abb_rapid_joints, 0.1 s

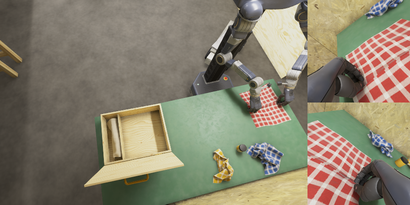R joints 21 9 -39 89 -3 -58 22, 506 -104 865, 2 8 -100, 100 1 2, 0, tips 15 44 122, 20 57 124, 4 56 124, -12 54 122, -28 56 109. L joints 48 46 -104 89 12 -54 66, 507 116 864, 2 -9 -100, -100 -1 -2, 0, tips 15 -45 123, 21 -56 125, 4 -54 124, -13 -51 122, -28 -53 109. Torso joints 695. Base. Camera 774 -943 2060, -38 9 -92, 23 97 0
T_ROB_R: MoveAbsJ [20.8,9.2,-39.1,88.8,-2.9,-58.2,21.7], vmax, fine, tool0;
T_ROB_R: g_MoveTo 0.0;
T_ROB_R: Set_thumb [15.4,43.9,121.9];
T_ROB_R: Set_index [20.3,57.2,124.5];
T_ROB_R: Set_middle [4.4,55.7,123.7];
T_ROB_R: Set_ring [-12.3,54.0,121.7];
T_ROB_R: Set_little [-27.8,55.9,109.3];
T_ROB_L: MoveAbsJ [48.4,45.9,-104.2,88.9,12.3,-54.4,66.3], vmax, fine, tool0;
T_ROB_L: g_MoveTo 0.0;
T_ROB_L: Set_thumb [15.0,-44.8,122.6];
T_ROB_L: Set_index [21.3,-55.8,125.3];
T_ROB_L: Set_middle [4.2,-53.9,124.0];
T_ROB_L: Set_ring [-12.6,-51.2,121.6];
T_ROB_L: Set_little [-27.8,-53.2,109.4];
Set_torso [695.0];
Set_base [0.0,0.0,0.0];

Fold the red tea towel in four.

T_ROB_R: MoveAbsJ [20.6,9.4,-39.1,88.6,-2.9,-58.3,22.0], vmax, fine, tool0;
T_ROB_R: Set_thumb [19.3,69.5,107.9];
T_ROB_R: Set_index [19.8,41.0,118.0];
T_ROB_R: Set_middle [4.4,48.9,120.7];
T_ROB_R: Set_ring [-12.3,54.0,121.8];
T_ROB_R: Set_little [-27.7,55.6,109.3];
T_ROB_L: MoveAbsJ [48.3,45.9,-104.2,88.7,12.4,-54.2,66.3], vmax, fine, tool0;
T_ROB_L: g_MoveTo 0.4;
T_ROB_L: Set_thumb [15.0,-44.8,124.6];
T_ROB_L: Set_index [21.3,-50.8,125.3];
T_ROB_L: Set_middle [4.2,-50.9,124.9];
T_ROB_L: Set_ring [-12.6,-47.2,121.6];
T_ROB_L: Set_little [-27.8,-49.2,109.4];
Set_base [0.0,-0.2,0.0];
